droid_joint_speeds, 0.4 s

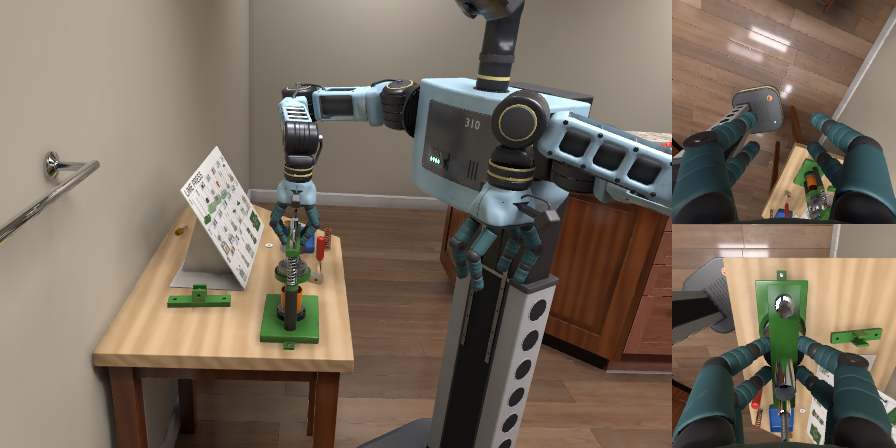R joints 74 66 -83 132 -102 89 -84, 358 -212 979, 2 -2 -100, 87 -49 3, 22, tips 18 -19 130, 19 19 130, -19 19 130, -19 -19 130. L joints 84 85 -63 140 -73 104 46, 303 278 1115, -1 0 -100, 98 -18 -1, 54, tips 18 35 131, 19 -35 131, -19 -36 131, -19 35 131. Torso joints 760. Base. Camera 865 711 1455, -51 -77 -39, -85 53 6

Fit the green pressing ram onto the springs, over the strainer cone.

[0.00, 0.00, 0.00, 0.00, 0.00, 0.00, 0.00, 0.71, -0.001, -0.031, 0.006, 0.000, 0.043, 0.011, 0.000, 0.043, 0.011, 0.000, -0.041, 0.010, 0.00, 0.00, 0.00, 0.00, 0.00, 0.00, 0.00, 0.52, 0.000, 0.000, 0.000, 0.000, 0.000, 0.000, 0.000, 0.000, 0.000, 0.000, 0.000, 0.000, 0.000, 0.000, 0.000, 0.000]
